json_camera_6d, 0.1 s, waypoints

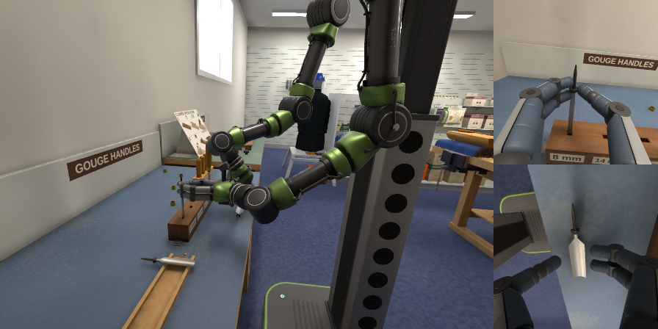R -24 148 838, 0 96 27, -99 -4 11, 38, tips 0 -28 129, 12 27 130, -12 27 130. L -179 63 666, -99 -9 5, 8 -27 96, 5, tips 0 11 145, 12 -12 146, -12 -12 146. Base. Camera 1185, 4 -96 -28
{"right": {"position": [-0.024, 0.148, 0.838], "rotation": [-0.119, 0.270, -0.955, -0.993, -0.036, 0.114], "gripper": 0.038, "thumb": [0.000, -0.028, 0.129], "index": [0.012, 0.027, 0.130], "middle": [-0.012, 0.027, 0.130]}, "left": {"position": [-0.179, 0.063, 0.666], "rotation": [0.072, -0.958, -0.278, 0.077, -0.273, 0.959], "gripper": 0.005, "thumb": [0.000, 0.011, 0.145], "index": [0.012, -0.012, 0.146], "middle": [-0.012, -0.012, 0.146]}, "base": [0.000, 0.000, 0.000]}

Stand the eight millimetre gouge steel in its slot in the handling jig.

{"right": {"position": [-0.024, 0.148, 0.839], "rotation": [-0.119, 0.271, -0.955, -0.993, -0.036, 0.114], "gripper": 0.037, "thumb": [0.000, -0.028, 0.129], "index": [0.012, 0.027, 0.130], "middle": [-0.012, 0.027, 0.130]}, "left": {"position": [-0.179, 0.070, 0.668], "rotation": [0.068, -0.958, -0.278, 0.079, -0.272, 0.959], "gripper": 0.000, "thumb": [0.000, 0.002, 0.142], "index": [0.012, -0.005, 0.144], "middle": [-0.012, -0.005, 0.144]}, "base": [0.000, 0.000, 0.000]}
